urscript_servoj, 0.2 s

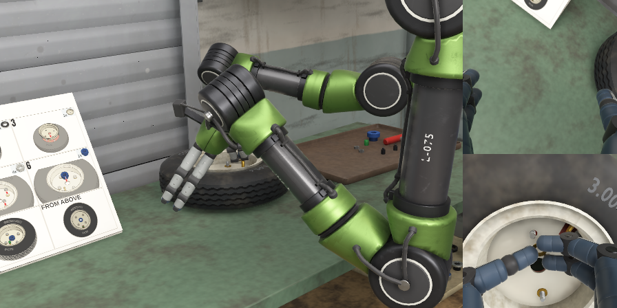R joints -27 52 50 -38 -97 -114, 688 11 74, -14 -6 -99, -66 75 5, 1, tips 0 -11 129, 12 6 130, -12 9 130. L joints 24 -2 140 48 -93 106, 499 298 152, 58 10 -81, 43 -88 20, 126, tips 0 75 146, 12 -74 146, -12 -74 146. Torso joints 587. Base. Camera -339 933 505, 72 -63 -29, -66 -75 -4
servoj([-0.4647, 0.9025, 0.8762, -0.6619, -1.6903, -1.9911]) # right
rq_move(254) # right
set_thumb([0.000, -0.011, 0.129]) # right
set_index([0.012, 0.006, 0.130]) # right
set_middle([-0.012, 0.009, 0.130]) # right
servoj([0.4245, -0.0403, 2.4392, 0.8396, -1.6240, 1.8419]) # left
rq_move(0) # left
set_thumb([0.000, 0.075, 0.146]) # left
set_index([0.012, -0.074, 0.146]) # left
set_middle([-0.012, -0.074, 0.146]) # left
set_torso([0.587])
set_base([0.000, 0.000, 0.0000])

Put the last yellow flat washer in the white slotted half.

servoj([-0.4551, 0.8794, 0.9022, -0.6609, -1.6868, -2.0002]) # right
rq_move(255) # right
set_thumb([0.000, -0.009, 0.128]) # right
set_middle([-0.012, 0.007, 0.130]) # right
set_thumb([0.000, 0.074, 0.146]) # left
set_middle([-0.012, -0.073, 0.147]) # left
set_base([0.000, 0.000, 0.0001])
